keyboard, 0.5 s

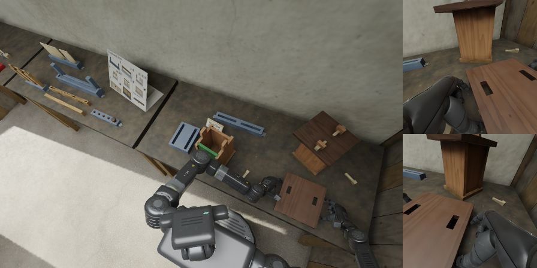R 464 1223 150, -44 86 24, 48 0 88, 54, tips 15 0 124, 15 94 125, 6 43 74, -10 40 66, -22 39 60. L 258 1223 256, 45 87 -21, -43 0 -90, 54, tips 15 0 124, 15 -94 125, 6 -44 74, -10 -40 66, -21 -39 60. Base. Camera 1251, -12 89 45, 99 13 0

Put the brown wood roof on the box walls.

R> a8 r18 w4 L> d8 r19 s4 thumb 2 1 0
